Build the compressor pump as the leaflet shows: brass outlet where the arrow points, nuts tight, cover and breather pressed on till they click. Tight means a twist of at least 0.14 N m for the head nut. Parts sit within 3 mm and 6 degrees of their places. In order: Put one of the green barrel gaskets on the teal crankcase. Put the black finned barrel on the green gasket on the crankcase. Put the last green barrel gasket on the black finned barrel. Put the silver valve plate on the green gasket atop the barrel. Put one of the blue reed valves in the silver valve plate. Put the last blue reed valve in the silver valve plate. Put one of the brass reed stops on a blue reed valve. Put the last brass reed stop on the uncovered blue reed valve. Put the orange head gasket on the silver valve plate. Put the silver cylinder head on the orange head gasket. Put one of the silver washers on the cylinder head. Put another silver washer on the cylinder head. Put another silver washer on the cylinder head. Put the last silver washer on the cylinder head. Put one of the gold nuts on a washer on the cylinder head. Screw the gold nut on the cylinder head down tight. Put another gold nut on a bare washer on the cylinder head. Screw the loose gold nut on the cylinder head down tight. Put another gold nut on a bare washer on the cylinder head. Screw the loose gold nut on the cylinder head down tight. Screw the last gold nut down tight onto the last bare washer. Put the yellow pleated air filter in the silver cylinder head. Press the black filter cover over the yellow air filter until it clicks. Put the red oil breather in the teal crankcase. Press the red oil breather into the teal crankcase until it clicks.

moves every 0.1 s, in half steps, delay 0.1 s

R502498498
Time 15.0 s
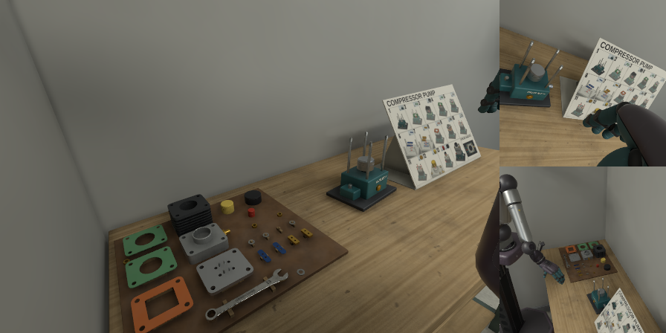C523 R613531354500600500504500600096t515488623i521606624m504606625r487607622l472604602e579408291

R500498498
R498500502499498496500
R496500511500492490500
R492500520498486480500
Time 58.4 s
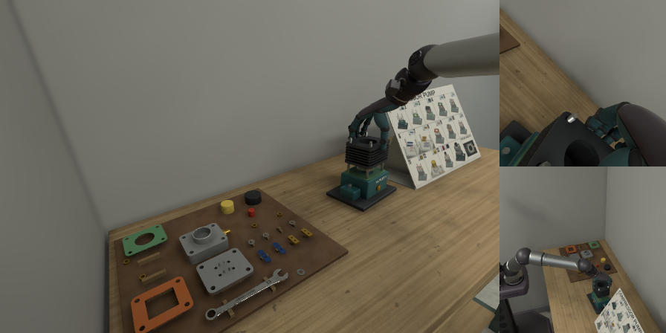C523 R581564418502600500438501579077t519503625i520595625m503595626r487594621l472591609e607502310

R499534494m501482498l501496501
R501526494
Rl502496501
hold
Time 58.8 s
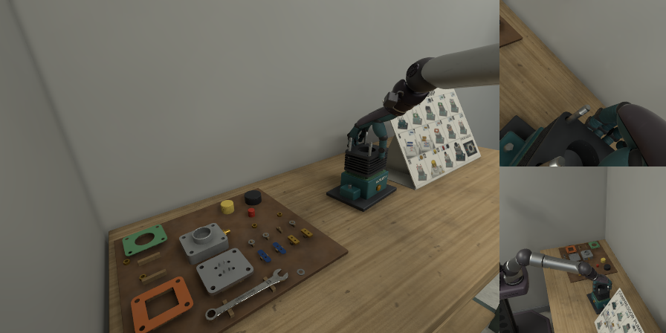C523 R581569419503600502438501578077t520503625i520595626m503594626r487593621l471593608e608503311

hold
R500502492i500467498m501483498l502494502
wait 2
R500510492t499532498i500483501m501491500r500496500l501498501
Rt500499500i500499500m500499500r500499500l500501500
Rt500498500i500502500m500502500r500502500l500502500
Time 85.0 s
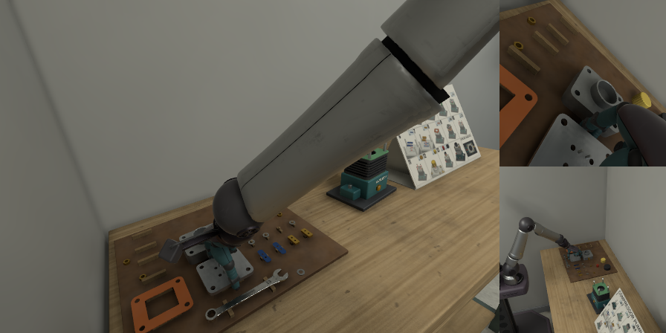C523 R478597344506600504449500586083t515499624i524599626m506596625r490540566l478539559e549485290

Rt502537497i499486502m500482498l501501497
R502492500m500481498r500500497
R502486500t502536496i499486502m500480498r500500497l501501498
R502476500l500500498
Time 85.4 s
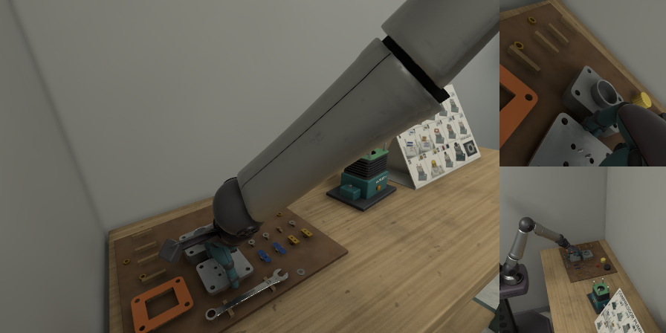C523 R478597344506600503449500586078t516503625i523597627m507596625r490540562l479540556e549485290

R502468500t501535496m499479498r500500497l500500498
R502472500l500500498
R502480500i500486502r500501497l500501498
hold
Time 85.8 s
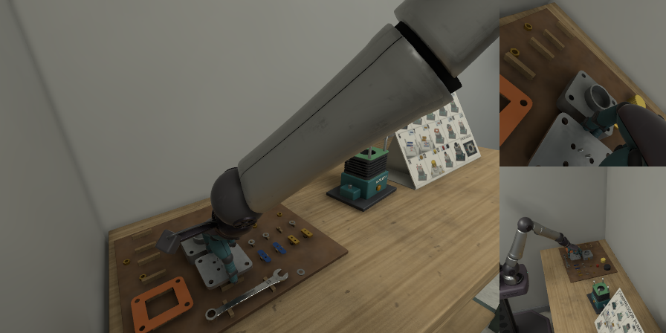C523 R478593344506600504449500586078t516503625i523597627m506595625r490540559l478540553e552484289

hold
Rt500535496r500501499l500501498
hold
R519486510
R546470531m500479498r500501499
R577452553500498500500e565484496
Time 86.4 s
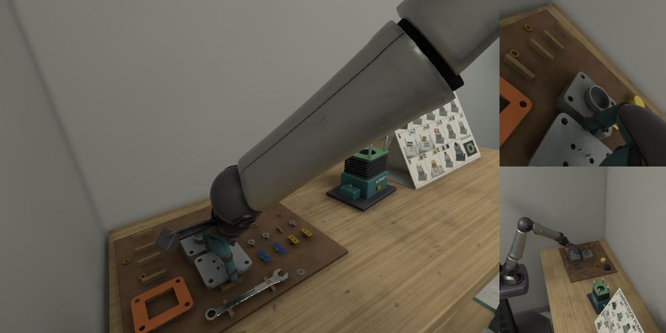C523 R478593344506600504449500586078t515503625i524597627m506595625r490541557l478542551e552484288

R595440567
R602436572
R602436574500498502500
R602436574
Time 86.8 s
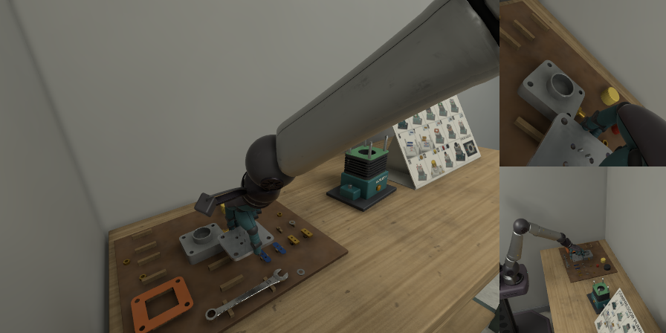C523 R492584354506600504448500585078t515503625i524597627m506595625r490542556l478542551e564481287

R604436573500498500500
R604436573500496500500
R604436573e569504505
R602436574498496500500e565506508
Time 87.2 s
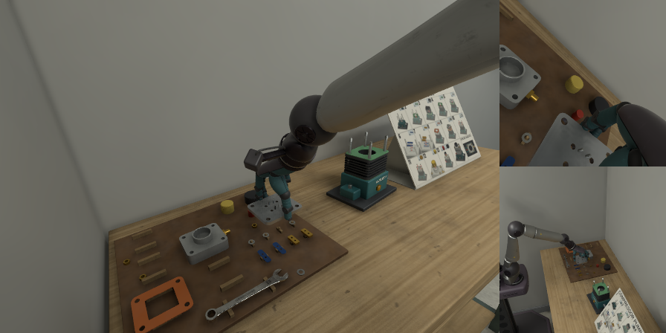C523 R509574367506600504447500585078t515503625i524597627m506595625r490542556l478542551e575480285

R604436573e562510511
R604436573e556512512
R604436573500498500500
R604440573
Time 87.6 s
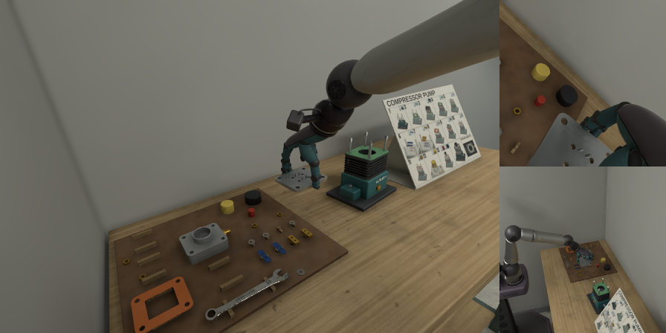C523 R527564379506600503446501584078t515503625i524597627m506595625r490542556l478542551e586481286

R605446575500498500500
R607454575500498500500
R609462576500496500500
R611470578
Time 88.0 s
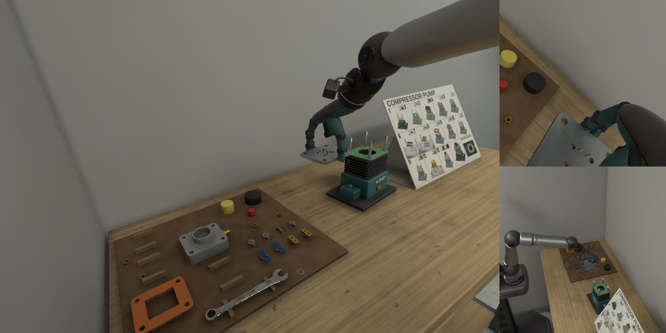C523 R544555392506600503445501583078t515503625i524597627m506595625r490542556l478542551e594484290

R614480579
R614488579500498500500e550552559
R612496580e549558563
R605502575500498500500
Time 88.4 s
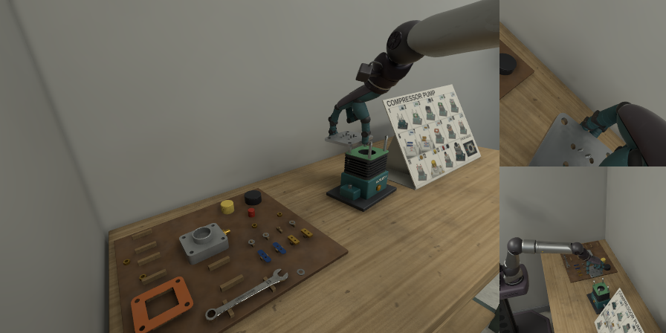C523 R564551405505600502443501582078t515503625i524597627m506595625r490542556l478542551e603491298

R592504566500498500500
R568502547
R538498524
hold
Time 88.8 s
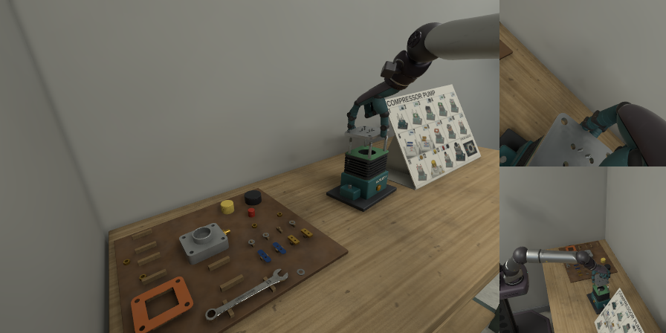C523 R580552417505600502442501581078t515503625i524597627m506596625r490542556l478542551e609501308

hold
hold
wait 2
R497496497
R495494495
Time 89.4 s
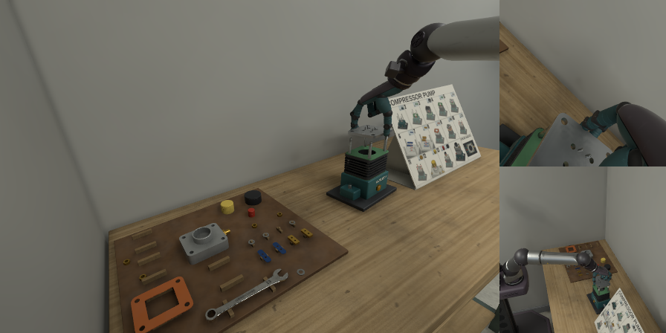C523 R582552419505600502442501581078t515503625i524597627m506596625r490542556l478542551e609502309

hold
hold
hold
hold
R499506496502500498500
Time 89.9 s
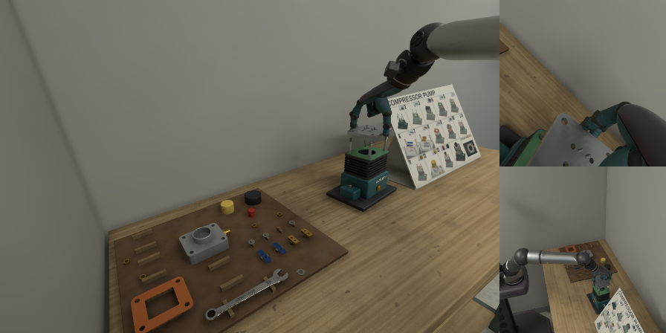C523 R581552418505600502442501581078t515503625i524597627m506596625r490542556l478542551e609502309

R499514496502502498500
R499518496
R500514498
R500512498
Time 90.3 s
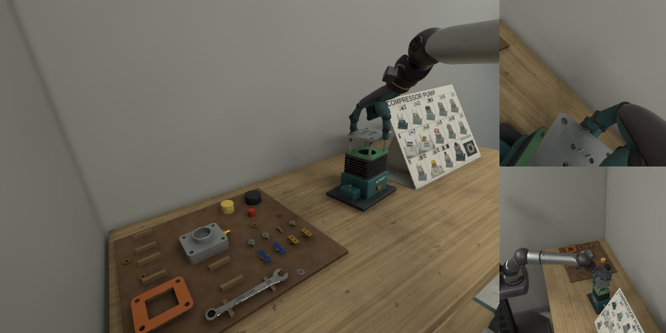C523 R581555418506600503443502582078t515503625i524597627m506596625r490542556l478542551e609501309

R500510498
hold
R499500496
hold
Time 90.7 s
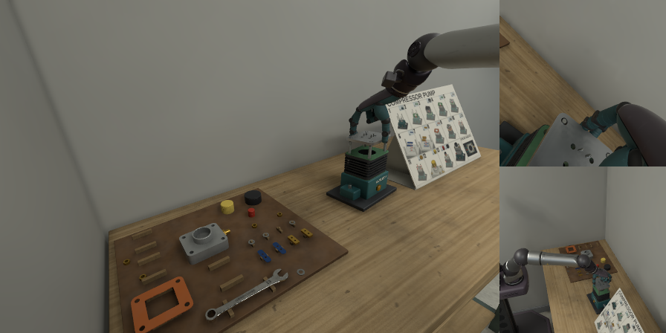C523 R581557418506600502443502582078t515503625i524597627m506596625r490542556l478542551e610502309

hold
hold
R499510496
R499524496
R500536498
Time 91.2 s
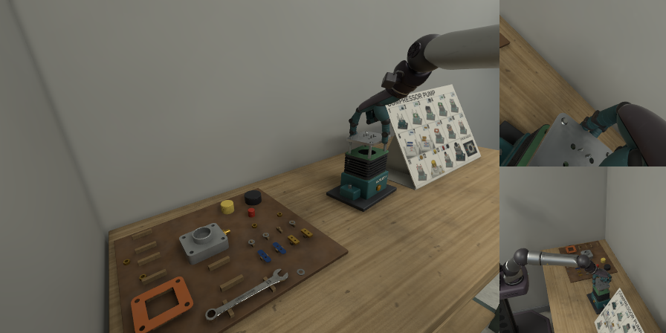C523 R581558418506600503443501582078t515503625i524597627m506596625r490542556l478542551e610502309

R500538498
R500532498
R499524496
hold
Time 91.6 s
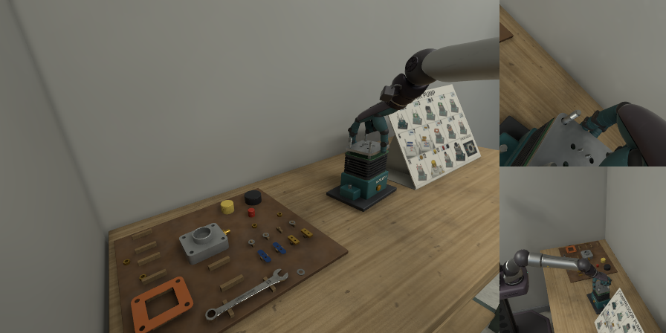C523 R581565418506600502443502582078t515503625i524597627m506596625r490542556l478542551e611503309

hold
hold
hold
R500498498t500518500i499494501m500489500
Rt501500500i500499500m500499500
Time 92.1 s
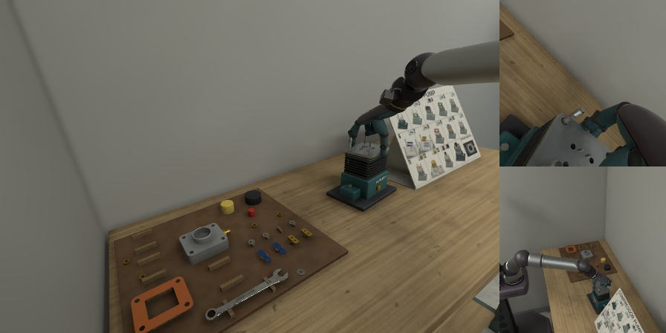C523 R581567418506600503443502582078t515503625i524597627m506596625r490542556l478542551e611503310

Rt500498500i500502500m500502500
Rt500496500i500503499m500504500
Rt499497500m500505500
Rm500503500
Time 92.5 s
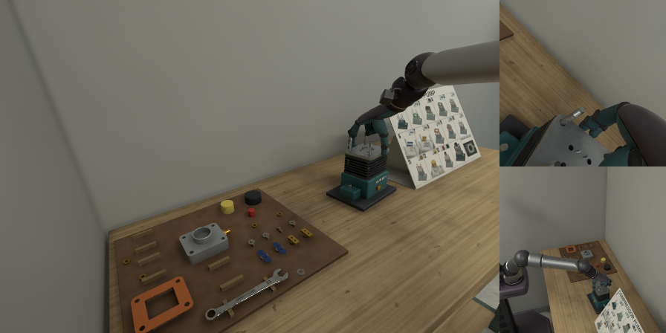C523 R581566418506600503443501582085t515499625i524599626m506599625r490542556l478542551e611503310

Rt500495500r500500503l500498504
Rt500495500r500499504l500499503
Rr500498507l501498505
hold
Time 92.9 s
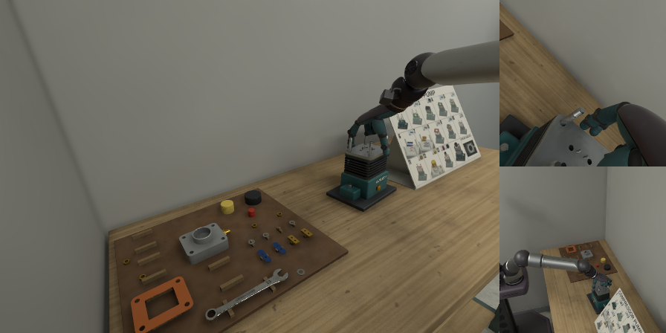C523 R581566418506600503443501582093t515493625i523600626m507601625r490541560l478540554e611503310

Ri500501500r500499504l500500502
Rl500500502
Rr500500502
Rl501499502
R499496496l500500502
R499486496
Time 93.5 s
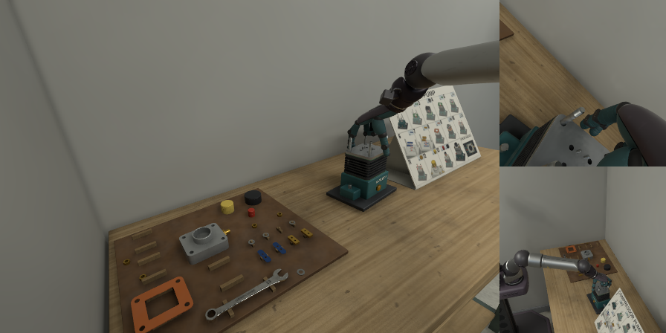C523 R581567418506600503443502582094t515492624i524601626m507601625r490540566l479539558e611503310

R499470496l500500501
R500450498
R500436498
R500428498
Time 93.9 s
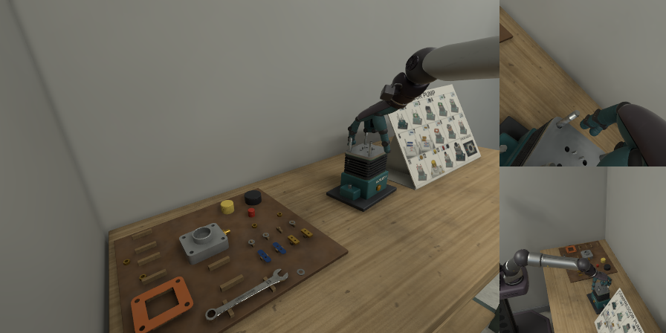C523 R581563418506600503443502582094t515492624i524601626m507601625r490540566l479539560e610502309

R499434496
R499454496
hold
R500492498
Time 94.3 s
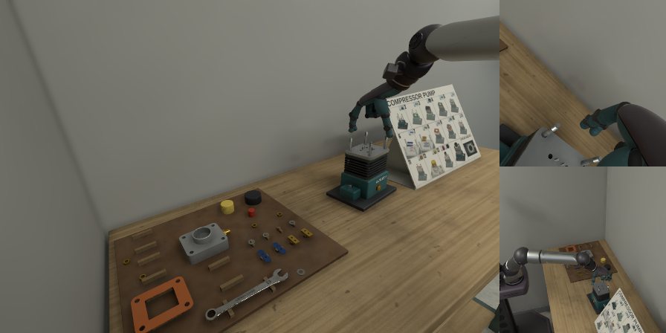C523 R581552418506600503443501582094t515492624i524601626m507601625r490540566l479539560e608501308

hold
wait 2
Rm500499500
Rt500499500i498501500m499486499
Rt500497499i495503499m498458484
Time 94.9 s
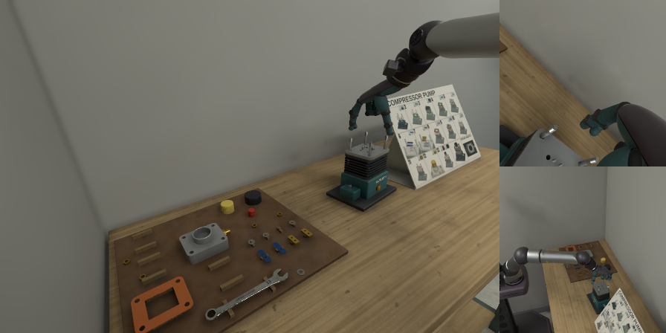C523 R581551418506600503443502582094t515492624i524601626m507601625r490540566l479539560e608501308

Rt500496499i493504498m499448461
Ri494503499m501463455
Rm501486468
Rm501497486
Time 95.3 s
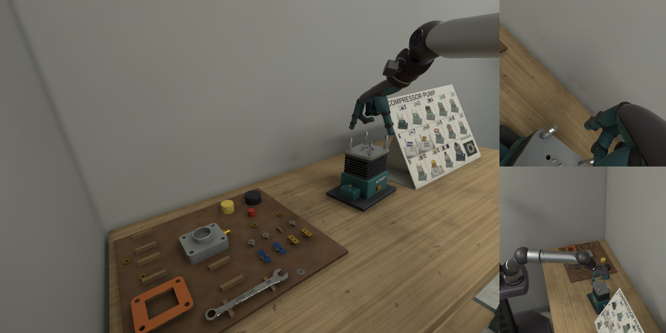C523 R581551418506600503443502582071t515489623i517604624m505547589r490540566l479539560e608501309

hold
hold
hold
R474510475500486500500t500507501i499486502e512500491
R446520452500470502500t500511501i499482498
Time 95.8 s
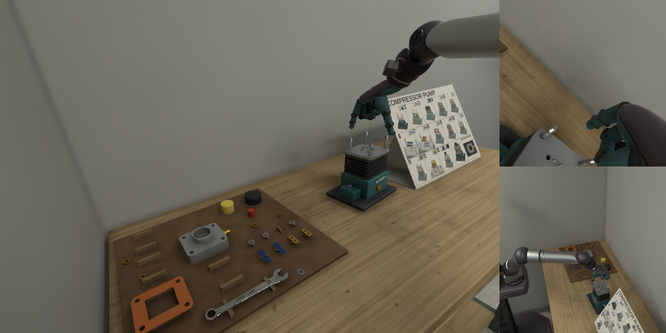C523 R581551418506600503443502582071t515488623i515605624m506544575r490540566l479539560e608501308

R426530434500458502500t500514500i500485495
R421532429498454502500t500512496i501487484
R421534429498454502500t500511489i501489485
R419536430498454502500t501512484i502490490
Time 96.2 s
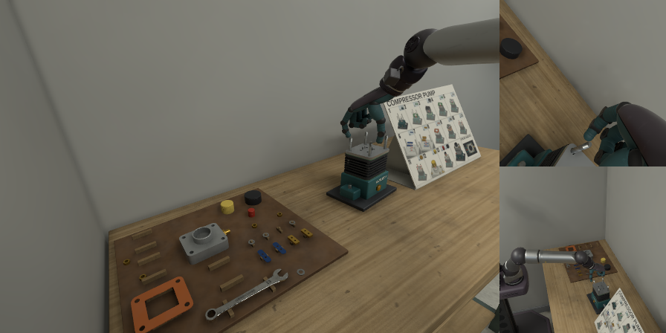C523 R571556410505600504428501569044t515504623i515583618m506544575r490540566l479539560e611500305

R419536430498454502500t501510487i502490497
R419534430498454502500t501513493i501488500
R421534429497454503500t501510497i500495500e513518512
R421534429496454501500t501511499i500495500e510520516
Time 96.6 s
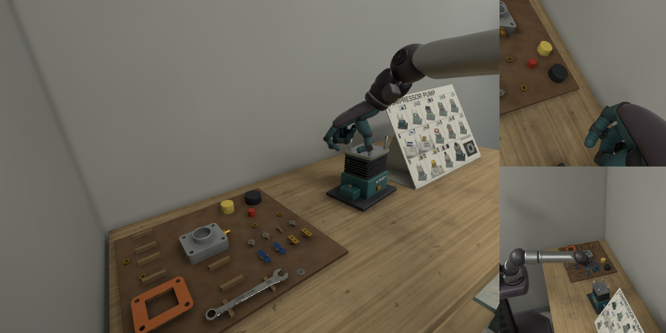C523 R555563397503600504410501544019t516521607i517567608m506543575r490540566l479539560e614501305

R421534431498454500500t500501498i501496498m500500499l500500499
R419534432498454500500t500498500i500498500l501500500
R419534430498454502500t501500500
R419534430497454503500m500500501
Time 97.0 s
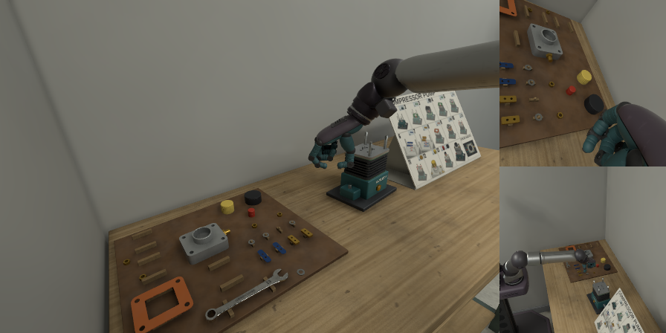C523 R544568387502600504402501521013t517525606i518564607m506543574r490540566l479539559e614504307

R421534429496454501500t500504500
R421534431498454500500t500504499i501495498m500500499
R419534430498454500500t500510496i502489495m500500497r500500497l500500498
R419534432498454500500t500502499i500498499m500501500r499500500l499500500
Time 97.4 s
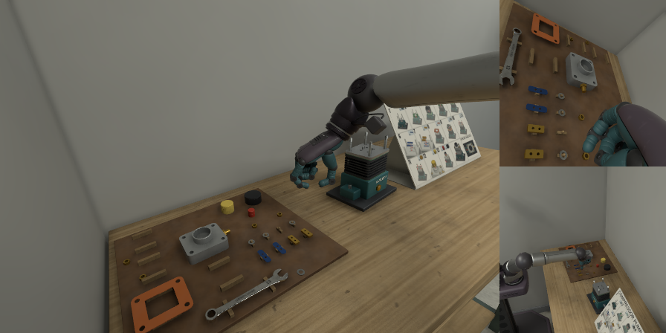C523 R530574376500600502400501494010t518528606i518563608m506543574r490540566l479539559e612507313

R419534432498454500500t500499501i499505502m500500502l500500501
R421534431498454500500m500500502r500500502l500500501
R421534429498454500500
R426532434498456500500e453534547
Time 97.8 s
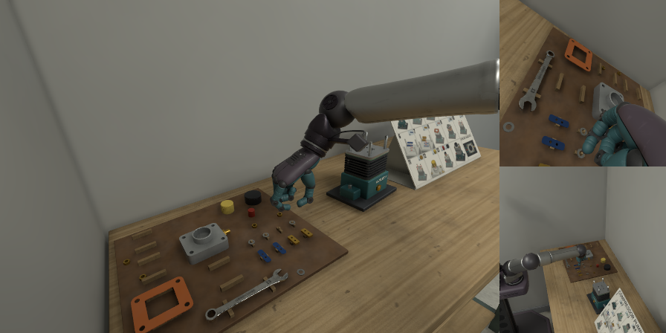C523 R516580364500600501405500468007t518531606i518563607m506543574r490540566l479539560e606511320

R446522452498470500500
hold
R494502491500496500500
hold
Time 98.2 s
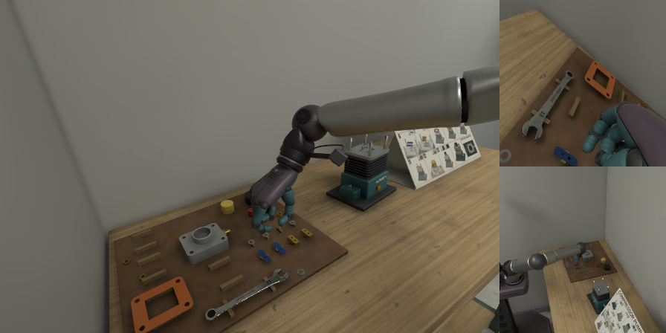C523 R505585356500600500414500449008t518530606i518564608m506543574r490540566l479539560e600515326

hold
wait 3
R502500502
hold
hold
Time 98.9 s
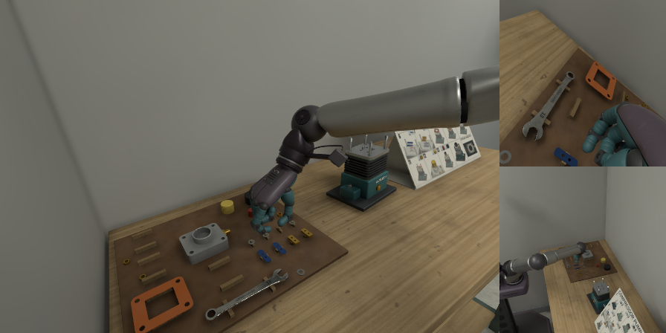C523 R505585356500600500414500449008t518530606i518564608m506543574r490540566l479539560e600515326

hold
hold
R491514488507500503500
R483530477513500503500
R475542469517498504500
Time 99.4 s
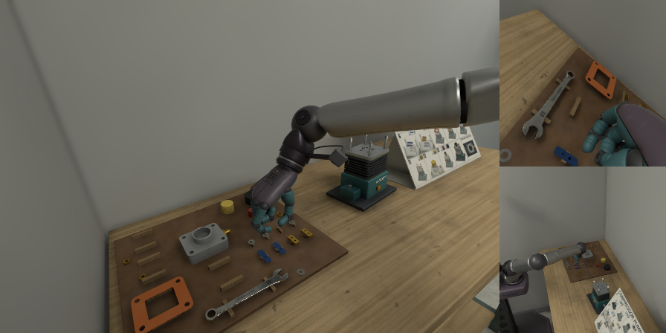C523 R505585356500600501414500449008t518530606i518564608m506543574r490540566l479539560e600516326

R474546467517500504500
R480546476513500505500
R488544484509500504500
R494542493
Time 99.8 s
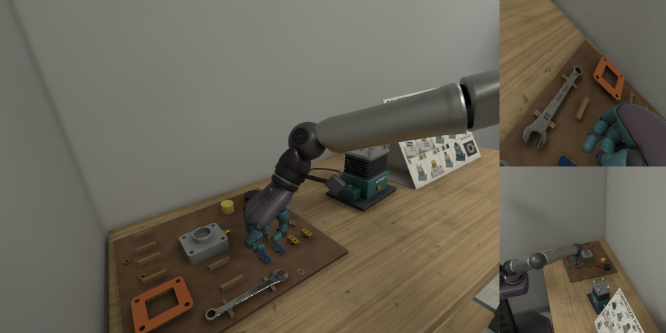C523 R501593352497599510414503449008t518530606i518564608m506543574r490540566l479539560e599515326

R499538496
R500532498
R502524498
R502516498
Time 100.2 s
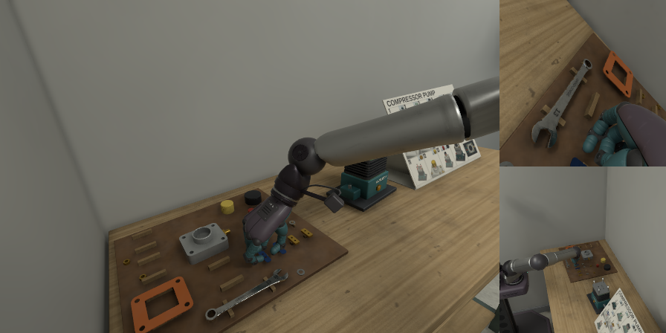C523 R500600351496599512414503449008t518530606i518564608m506543574r490540566l479539560e599517327

hold
hold
hold
R500496500
hold
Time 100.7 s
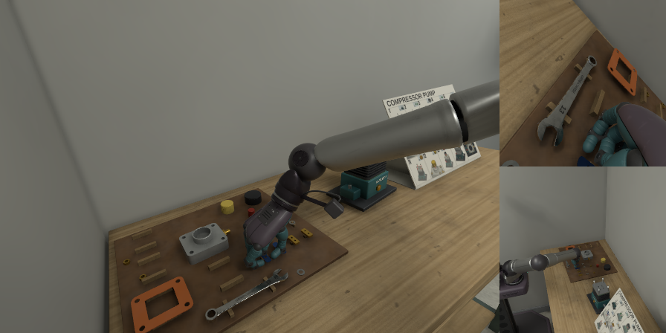C523 R500602351496599512414503449008t518530606i518564608m506543574r490540566l479539560e599518328

hold
R500498500
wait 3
Rt500505500i501495500
hold
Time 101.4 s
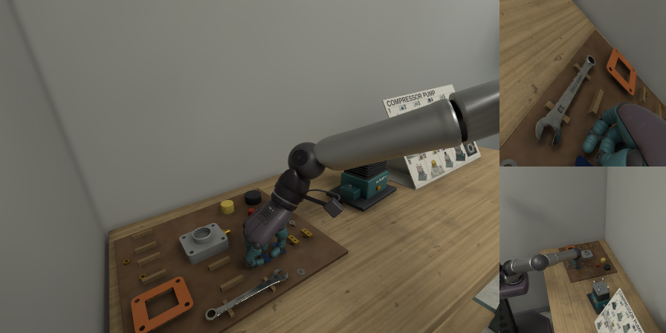C523 R500602351496599512414503449008t518530606i518564608m506543574r490540566l479539560e599518328

Ri501495500
Ri500495500
Ri500495500
Rt500498499i500499499r500500499
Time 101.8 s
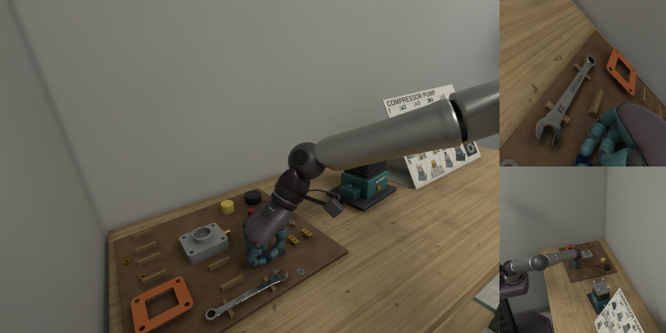C523 R500602351496599512414503449001t518535606i518559608m506543574r490540566l479539560e599518328

Rt501502498i501498497m500500497r500500497l500500498
Rl501500497
R502498498t500504499i500497499m500500497r500500497
R502494498m500500497r500500497l501501497
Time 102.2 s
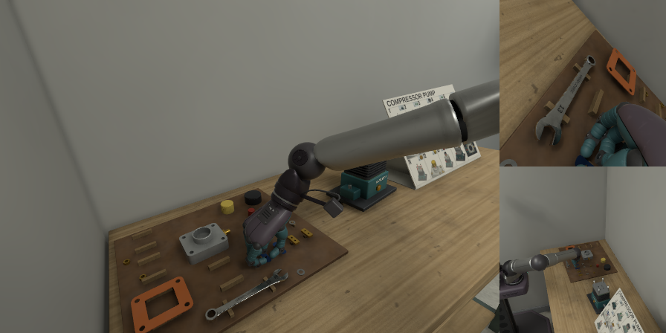C523 R500602351496599512414503449002t518534606i519558607m506543572r490540564l479539558e599518328

R502486498m500500497r500500497
R502476500t500504498i501496498m500500497r500500497l500500498
R502470500m500500497l500500498
hold
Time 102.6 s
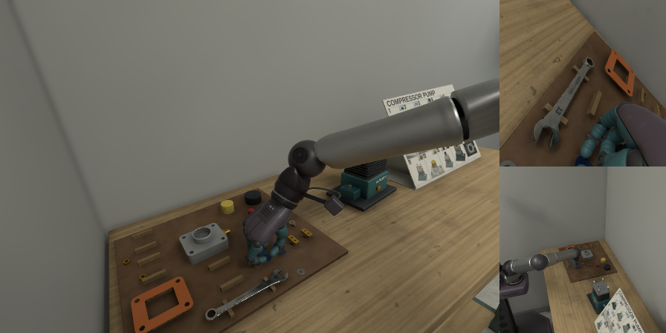C523 R500600351496599512414503449002t517534606i518558608m507544568r490540560l479540555e599517327

R500488498m500500497r500501499l500501499
hold
hold
Rm500501499r499501499l500501499
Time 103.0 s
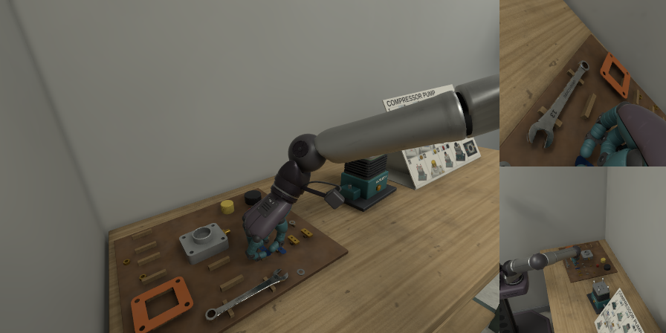C523 R500597351496599512414503449002t517534606i519558608m507544565r491540559l479540553e599516327

R502498498
R515488511500508500500
R537468531500520500500r500501499
R561450554500534500500
R576436567500542500500
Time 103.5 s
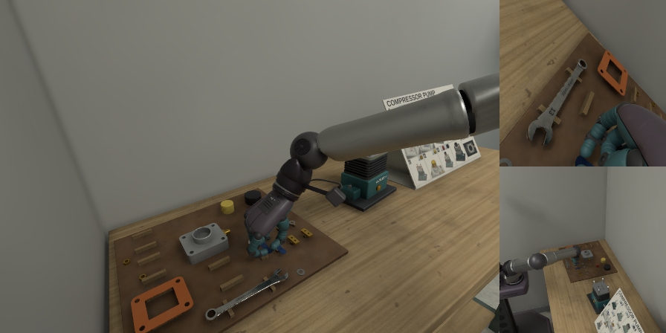C523 R502596353497599512412503453002t517534606i519558608m507545564r490541558l478541552e601514325

R584432574500546500500
R584430576500548500500e537462445
R584430576500548498500e531464446
R584430574500548498500
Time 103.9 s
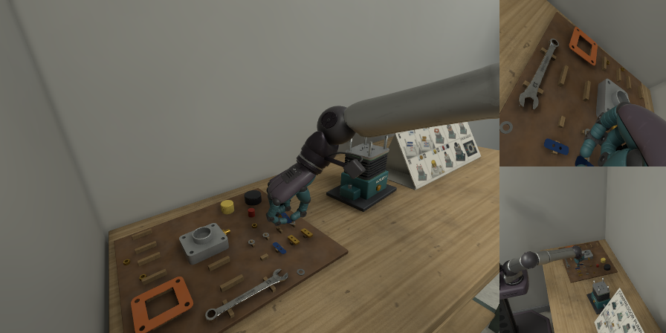C523 R516585365500599512403503477002t517534606i519558608m507545564r490542557l478541552e608507316

R584430576500548498500
R584430576502548500500
R584432576502548500500
R584432574502548500500
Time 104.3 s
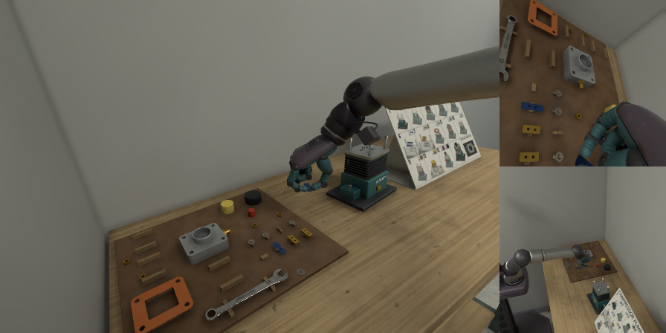C523 R530573378504599511400503505002t517534606i519558608m507545564r490542557l478541552e611502308

R584434574500548500500
R586440575500548500500
R584448576500548500500
R584458576500548498500
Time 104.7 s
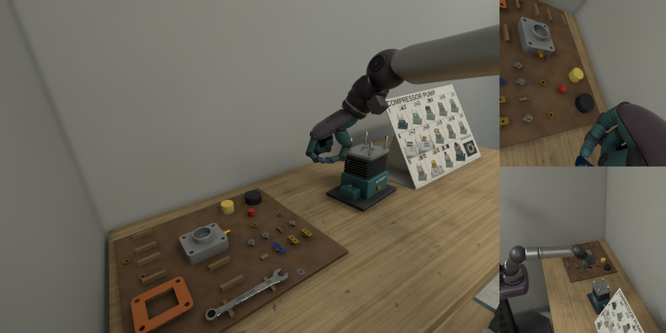C523 R545562391507599510406503533002t517534606i519558608m507545564r490542557l478541552e610498303

R584468576500548498500
R584476576502548498500e490504512
R584486576502548500500
R584494576502548500500
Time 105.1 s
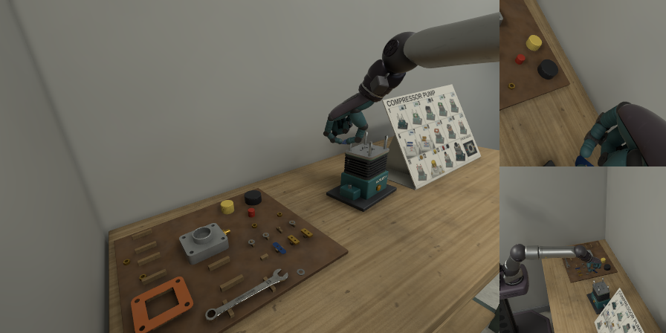C523 R559556404510599507419504558002t517534606i519558608m507545564r490542557l478541552e608497304

R581500572502546500500
R573504564502542498500
R555502547502532498500
R532500526
